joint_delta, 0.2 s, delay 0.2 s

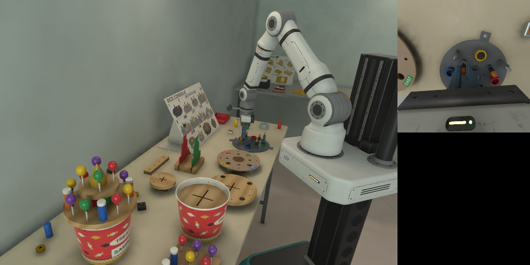R joints 82 43 117 0 20 -57, 124 -458 60, 0 0 -100, -43 -90 0, 11. Torso joints 541. Base. Camera 830 741 642, -33 -86 -39, -94 34 4

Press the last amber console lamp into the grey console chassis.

R499510497500492501489 B500500500
